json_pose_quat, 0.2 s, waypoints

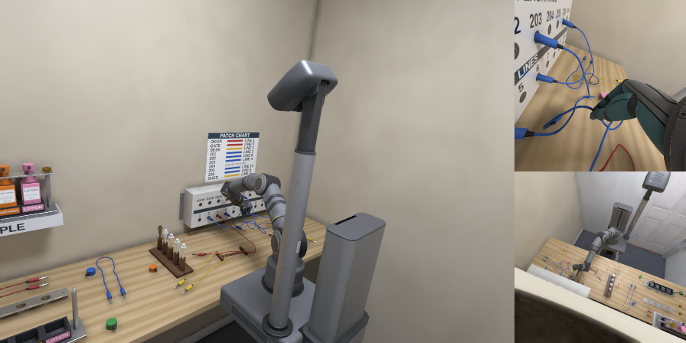R 575 -269 137, 27 -19 -95, -45 -89 5, 0, tips 12 35 106, 14 44 106, 6 38 53. Base. Camera -471 729 777, 68 -69 -26, -68 -72 11
{"arm": {"position": [0.575, -0.269, 0.137], "rotation": [0.063, 0.961, -0.224, 0.153], "gripper": 0.000, "thumb": [0.012, 0.035, 0.106], "index": [0.014, 0.044, 0.106], "middle": [0.006, 0.038, 0.053]}, "base": [0.000, 0.000, 0.000]}

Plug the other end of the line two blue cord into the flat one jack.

{"arm": {"position": [0.563, -0.273, 0.190], "rotation": [0.094, 0.955, -0.223, 0.173], "thumb": [0.015, 0.056, 0.098], "index": [0.018, 0.023, 0.097]}}
